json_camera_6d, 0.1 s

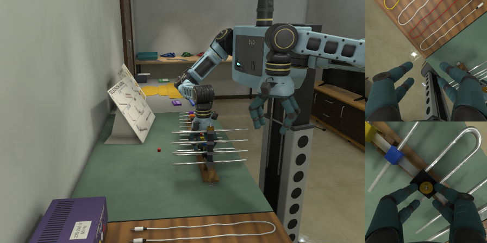R 82 105 1188, 3 94 33, 76 20 -63, 30, tips 19 -23 131, 19 23 131, -19 21 130, -19 -21 130. L 236 9 785, 1 95 33, -82 -18 54, 50, tips 19 33 131, 19 -33 131, -19 -33 131, -19 33 131. Base. Camera 579, -1 -94 -33
{"right": {"position": [0.082, 0.105, 1.188], "rotation": [0.655, -0.267, 0.707, 0.755, 0.196, -0.625], "gripper": 0.030, "thumb": [0.019, -0.023, 0.131], "index": [0.019, 0.023, 0.131], "middle": [-0.019, 0.021, 0.130], "ring": [-0.019, -0.021, 0.130]}, "left": {"position": [0.236, 0.009, 0.785], "rotation": [-0.571, 0.273, -0.774, -0.821, -0.179, 0.543], "gripper": 0.050, "thumb": [0.019, 0.033, 0.131], "index": [0.019, -0.033, 0.131], "middle": [-0.019, -0.033, 0.131], "ring": [-0.019, 0.033, 0.131]}, "base": [0.000, 0.000, 0.000]}

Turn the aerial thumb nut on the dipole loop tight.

{"right": {"position": [0.087, 0.106, 1.184], "rotation": [0.341, -0.320, 0.884, 0.940, 0.098, -0.327], "gripper": 0.030, "thumb": [0.019, -0.023, 0.131], "index": [0.019, 0.023, 0.131], "middle": [-0.019, 0.022, 0.130], "ring": [-0.019, -0.022, 0.131]}, "left": {"position": [0.236, 0.009, 0.784], "rotation": [-0.571, 0.273, -0.774, -0.821, -0.178, 0.543], "gripper": 0.050, "thumb": [0.019, 0.033, 0.131], "index": [0.019, -0.033, 0.131], "middle": [-0.019, -0.033, 0.131], "ring": [-0.019, 0.033, 0.131]}, "base": [0.000, 0.000, 0.000]}
